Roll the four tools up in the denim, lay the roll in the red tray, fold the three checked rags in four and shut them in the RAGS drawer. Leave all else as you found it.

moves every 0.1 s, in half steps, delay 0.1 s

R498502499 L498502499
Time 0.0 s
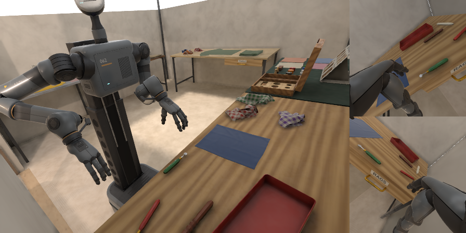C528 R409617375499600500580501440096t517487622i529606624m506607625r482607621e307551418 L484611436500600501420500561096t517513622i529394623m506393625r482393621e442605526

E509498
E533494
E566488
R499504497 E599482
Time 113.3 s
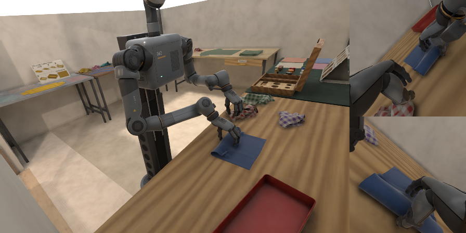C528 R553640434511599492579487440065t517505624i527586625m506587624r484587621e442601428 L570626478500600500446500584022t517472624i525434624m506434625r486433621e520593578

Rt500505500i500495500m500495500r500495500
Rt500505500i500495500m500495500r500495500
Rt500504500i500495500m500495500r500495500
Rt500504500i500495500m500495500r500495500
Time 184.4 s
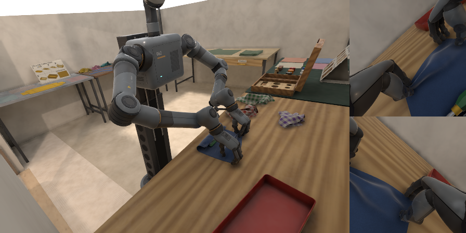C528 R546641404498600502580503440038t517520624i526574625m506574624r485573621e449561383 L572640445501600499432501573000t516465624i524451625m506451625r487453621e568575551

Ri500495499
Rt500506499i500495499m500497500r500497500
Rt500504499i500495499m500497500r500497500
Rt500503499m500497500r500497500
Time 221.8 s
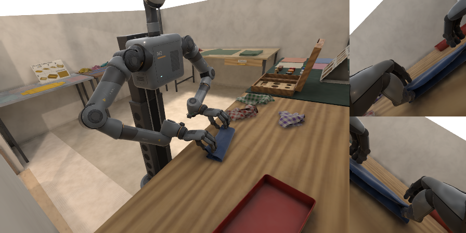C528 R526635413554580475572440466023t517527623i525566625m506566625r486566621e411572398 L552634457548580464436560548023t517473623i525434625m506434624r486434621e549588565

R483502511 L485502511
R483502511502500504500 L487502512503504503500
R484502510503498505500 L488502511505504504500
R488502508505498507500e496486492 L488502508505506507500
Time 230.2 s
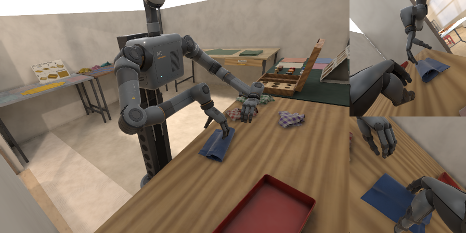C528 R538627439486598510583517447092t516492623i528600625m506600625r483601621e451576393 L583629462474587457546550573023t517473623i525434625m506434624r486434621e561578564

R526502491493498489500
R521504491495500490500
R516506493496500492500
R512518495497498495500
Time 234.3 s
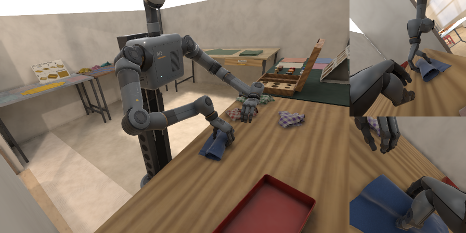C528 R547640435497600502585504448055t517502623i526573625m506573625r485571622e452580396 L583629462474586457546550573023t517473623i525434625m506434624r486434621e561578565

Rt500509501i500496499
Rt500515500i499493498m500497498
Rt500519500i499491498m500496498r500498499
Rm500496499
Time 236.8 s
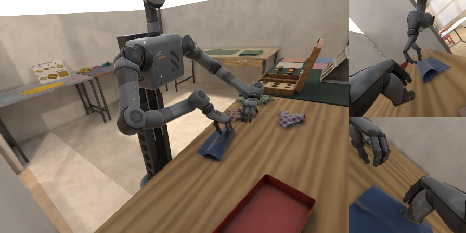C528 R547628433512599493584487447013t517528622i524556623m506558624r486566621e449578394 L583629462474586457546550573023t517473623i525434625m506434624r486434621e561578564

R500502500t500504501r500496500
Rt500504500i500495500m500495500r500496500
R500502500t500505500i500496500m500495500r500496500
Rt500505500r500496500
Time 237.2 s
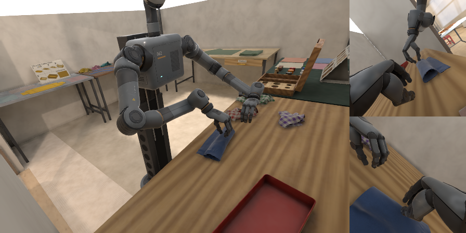C528 R547627433513599492584485447008t517530624i524554625m506555625r486561621e449578394 L583629462474586457546550573023t517473623i525434625m506434624r486434621e561578564

Rt500504500r500496500
Rt500497500i501511500m500511500r500505500
R499502502502500501500t500490500i502518501m500517500r499510500
R499504502t500485500i502518500m500520500r499511500
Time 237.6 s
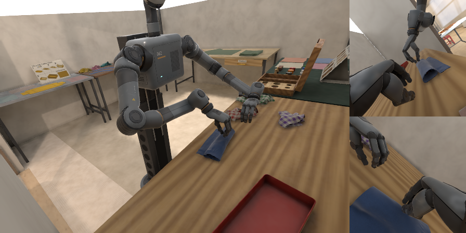C528 R547627433513599492584485447003t517534623i524554624m506554625r486558621e449578394 L583629462474586457546550573023t517473623i525434625m506434624r486434621e561578564

R500504503500500503500t500483500i502519500m500516500r499513500
R500504503502500504500t500482500i502518500m500518500r499516501
Rt500482500i502519500m500519500r498520500
R500502500503500503500t500482500i502518500m500519500r498521500
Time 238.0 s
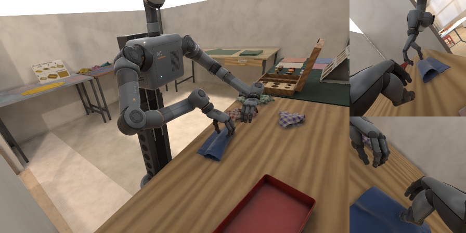C528 R547627434511599493584487447047t517515624i526579625m506577625r485575621e449578394 L583629462474587457546550573023t517473623i525434625m506434624r486434621e561578565

R499502502t500485500i501514500m500515500r498517499
R499504502500500503500
R500504503502500504500
Rr500501500
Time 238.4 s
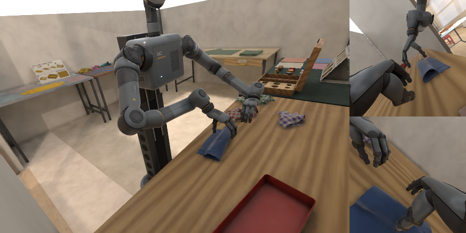C528 R547628434509599494584490447087t517495624i528598625m506598625r483598621e450578394 L583629462474587457546550573023t517473623i525434625m506434624r486434621e561578564

R500504500502500501500
R499504502502500504500
R499504502
R500502503502500501500
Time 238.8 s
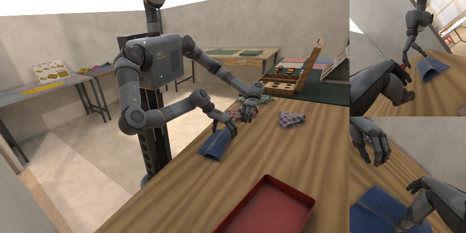C528 R547628434506600496584492447089t517494624i528599625m506599625r483599621e450578394 L583629462474587457546550573023t517473623i525434625m506434624r486434621e561578564

R499504502503500503500
R499504502
R499504502500500503500
R500504503502500504500
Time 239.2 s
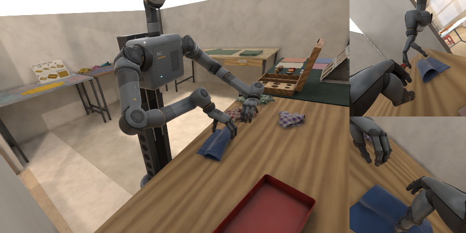C528 R547628435505600497584495447089t517494624i528599625m506599625r483599621e451578394 L583629462474586457546550573023t517473623i525434625m506434624r486434621e561578564

hold
R500504503502500501500
R499504502500500503500
R499502502502500504500
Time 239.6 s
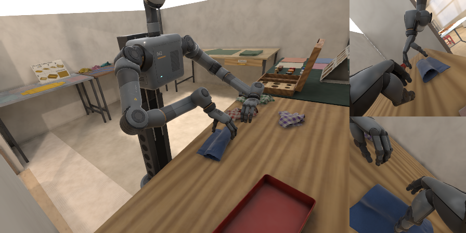C528 R547629435503600498584497447089t517494624i528599625m506599625r483599621e451578395 L583629462474586457546550573023t517473623i525434625m506434624r486434621e561578564

hold
hold
hold
R500508500
R500514500
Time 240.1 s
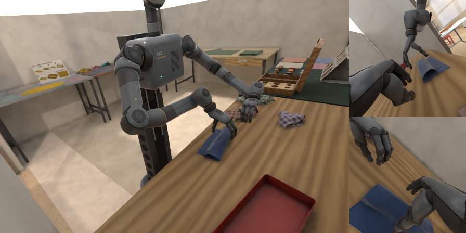C528 R547629435501600499585499447089t517494624i528599625m506599625r483599621e452578395 L583629462474586457546550573023t517473623i525434625m506434624r486434621e561578564

R499520502
R499522502
R497524500
R497526500
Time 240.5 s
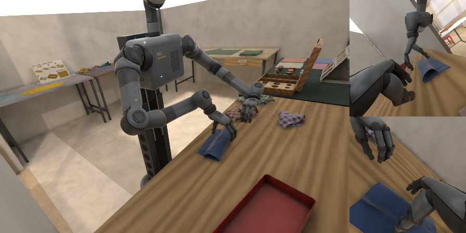C528 R546632436501600499585499447089t517494624i528599625m506599625r483599621e451579396 L583629462474586457546550573023t517473623i525434625m506434624r486434621e561578564

R499526502
R500524500e502502501
R498524499
R497524500
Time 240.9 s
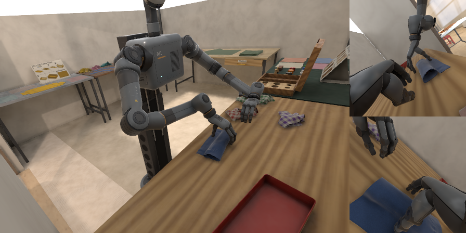C528 R546637436501600499585499447089t517494624i528599625m506599625r483599621e451581396 L583629462474587457546550573023t517473623i525434625m506434624r486434621e561578564

R499522502
R499516502
hold
hold
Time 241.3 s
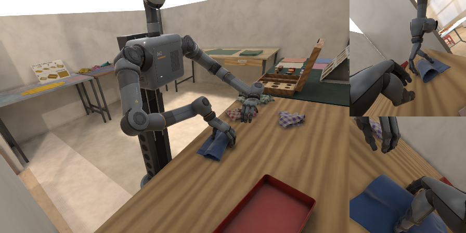C528 R546641436501600499585499447089t517494624i528599625m506599625r483599621e451582397 L583629462474587457546550573023t517473623i525434625m506434624r486434621e561578565

Rt500501500m500499500r500498500
Rt500507500i499494500m500493500r501492500
Rt500512500i499489500m500488500r501487500
Rt500511500m500488500r501487500
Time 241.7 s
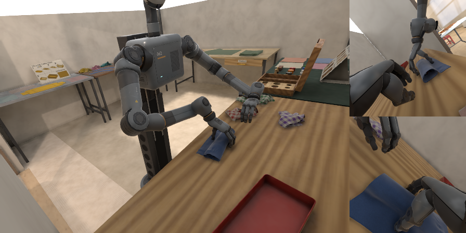C528 R546641436501600499585499447085t517496624i528597625m506597625r483596621e451582397 L583629462474587457546550573023t517473623i525434625m506434624r486434621e561578565

Rt500511500i499491500m500488500r501488500
Rt500511500i499490500m500488500r501488500
Rt500511500i499490500m500488500r501488500
Rt500510500i499490500m500487500r501488500
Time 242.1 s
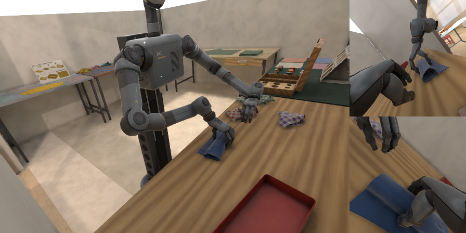C528 R546641436501600499585499447056t517508624i527582625m506580625r485578621e451582397 L583629462474586457546550573023t517473623i525434625m506434624r486434621e561578565

Rt500499500i499488500m500497500r501488500
Rt500499500i499487500m500501499r500500499
Rt500505500i500496499m500497499r500498499
Rt501520499i499493497m500493498r500497499
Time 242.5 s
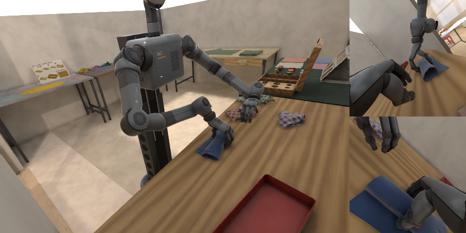C528 R546641436501600499585499447057t517502624i526574626m506576625r485571621e451582397 L583629462474586457546550573023t517473623i525434625m506434624r486434621e561578565

Rt502531497i499488496m500489497r500497500
Rt502534495i499485496m500490497r500496499
Rr500496499
Rt502532495i499484496m500488497
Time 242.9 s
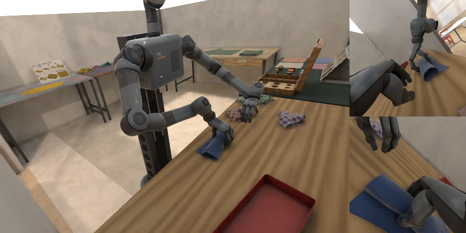C528 R546641436501600499585499447033t517519623i525567623m506570623r485571621e451582397 L583629462474586457546550573023t517473623i525434625m506434624r486434621e561578565

Rt502519495i499487497m500489498r500498500
Ri499487497r500498500
Rt501515496i499488498m500490499r500498500
Rt502516495i499487497m500490498r500498500
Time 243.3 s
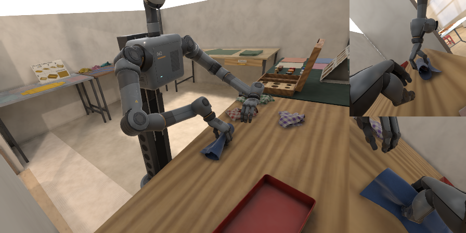C528 R546641436501600499585499447014t518531621i525561623m506563623r486568620e451582397 L583629462474586457546550573023t517473623i525434625m506434624r486434621e561578565

Rt502517495i499486496m500489498r500498500
Ri499486496m500488497r500498500
Rt502516495i499487496m500489497r500498500
R500504500t501512497i499490497m500490497
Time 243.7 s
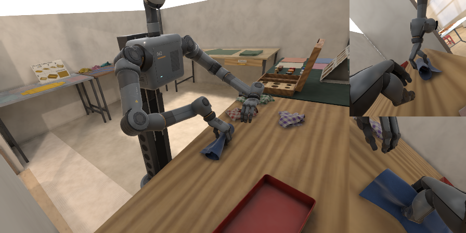C528 R546641436501600499585499447013t517530622i525559624m506561625r486566620e451582397 L583629462474586457546550573023t517473623i525434625m506434624r486434621e561578565

Rt501508499i499492498m500492498
Rt501504500i500495499m500493498
Rt500503500m500494499
Rt500503500i500497500r500501500
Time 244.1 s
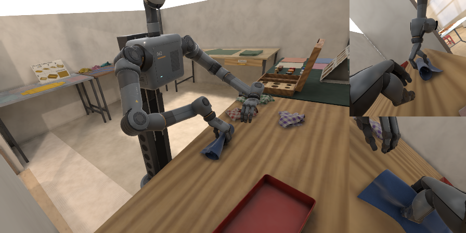C528 R546641436501600499585499447015t517527623i524557624m506559625r486565620e451582397 L583629462474586457546550573023t517473623i525434625m506434624r486434621e561578565

Rt500502500
Rt500499500i500499500m500496499
Rt500501500r500501501
hold
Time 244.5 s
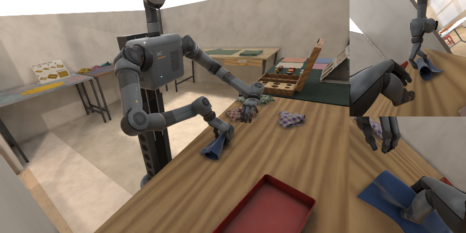C528 R546641436501600499585499447017t517524623i524558625m506557625r486566620e451582397 L583629462474586457546550573023t517473623i525434625m506434624r486434621e561578565

Ri500498500
Rr500499500
hold
hold
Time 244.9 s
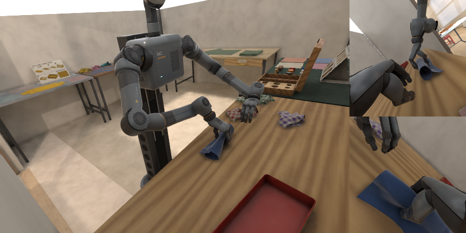C528 R546641436501600499585499447018t516524624i525559626m506557625r486566621e451582397 L583629462474586457546550573023t517473623i525434625m506434624r486434621e561578565

hold
Rr500499500
hold
hold
hold
Rr500499500
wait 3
R498500499r500499500
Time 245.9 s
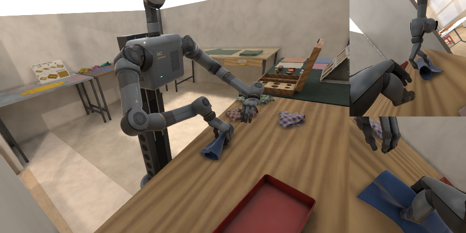C528 R546641436501600499585499447018t516524624i525559626m506557625r486564621e451582397 L583629462474586457546550573023t517473623i525434625m506434624r486434621e561578565

R498496499
R500488500500500497500
R500482500498500496500
R500482500
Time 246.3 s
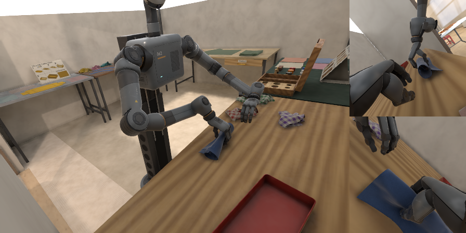C528 R546639436502600499585498447019t516523624i525559626m506557626r486563621e450581397 L583629462474586457546550573023t517473623i525434625m506434624r486434621e561578565

R500482500497500497500m500497499r500499500
R502480501497500497500
R500480500497500495500e502492494
R498482499497502495500
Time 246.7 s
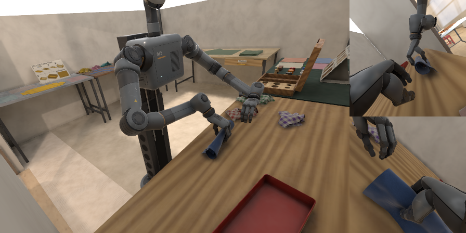C528 R546635436504600497584495447019t516523624i525559626m506557626r486563621e450581397 L583629462474586457546550573023t517473623i525434625m506434624r486434621e561578565

R498484499497502495500
R501482498495500493500
R501482498494500492500
R501482498494502492500
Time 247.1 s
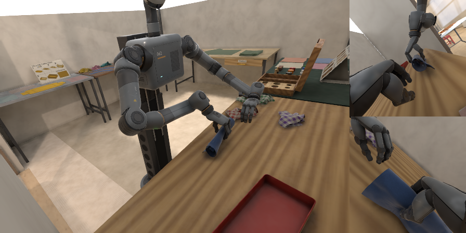C528 R546631435509599494584489446019t516523624i525559626m506557626r486563621e450580396 L583629462474587457546550573023t517473623i525434625m506434624r486434621e561578565

R500484497495502490500
R500484497493502489500
R500484497493502489500
R500486497494502492500
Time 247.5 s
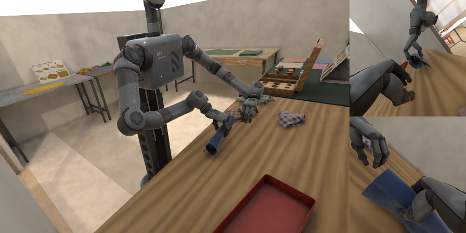C528 R547627434516598489582481446019t516523624i525559626m506557626r486563621e448580396 L583629462474586457546550573023t517473623i525434625m506434624r486434621e561578565

R500492497495502493500
R501496498
R501500498498500499500
hold
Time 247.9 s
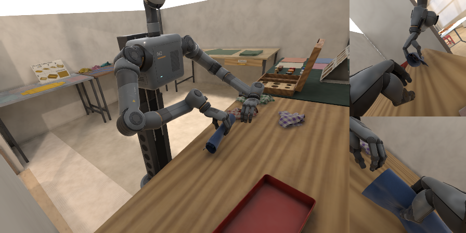C528 R547625434520597487580476446019t516523624i525559626m506557626r486563621e448580396 L583629462474586457546550573023t517473623i525434625m506434624r486434621e561578565

hold
R501494490498502499500
R502488479498504499500e499486489
R503482466497506497500
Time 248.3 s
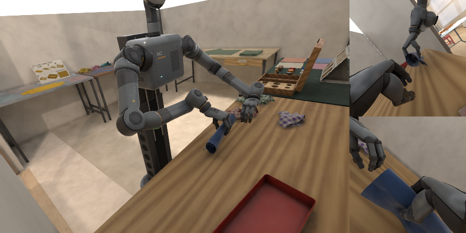C528 R547624432520597486580475445019t516523624i525559626m506557626r486563621e448580395 L583629462474586457546550573023t517473623i525434625m506434624r486434621e561578565

R503476456497506497500
R506474450497506497500
R507476448498506496500
R504480449498506496500
